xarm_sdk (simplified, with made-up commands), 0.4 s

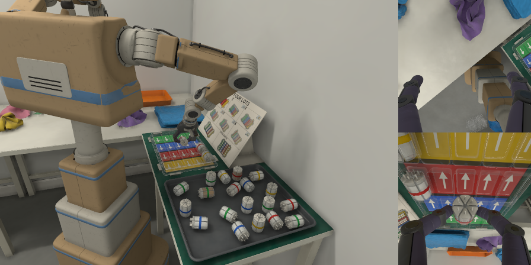R 291 -284 81, 37 30 -88, -64 77 0, 33, tips 0 -25 146, 0 25 146. L 413 229 373, 0 0 -100, 0 -100 0, 126, tips 0 75 146, 0 -74 147. Base. Camera -632 -662 634, 85 28 -45, 34 -94 5
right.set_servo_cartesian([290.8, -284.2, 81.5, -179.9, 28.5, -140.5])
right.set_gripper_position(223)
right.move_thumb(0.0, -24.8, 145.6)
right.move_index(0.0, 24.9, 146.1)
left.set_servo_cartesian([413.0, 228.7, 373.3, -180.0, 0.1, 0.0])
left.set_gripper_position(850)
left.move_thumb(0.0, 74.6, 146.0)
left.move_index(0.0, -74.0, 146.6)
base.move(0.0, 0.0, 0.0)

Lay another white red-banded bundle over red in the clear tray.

right.set_servo_cartesian([290.7, -284.2, 58.8, -179.9, 28.5, -140.5])
right.set_gripper_position(122)
right.move_thumb(0.0, -12.3, 141.7)
right.move_index(0.0, 8.0, 140.4)
left.set_servo_cartesian([413.0, 228.9, 373.2, -180.1, 0.0, 0.0])
base.move(0.0, 0.1, 0.0)
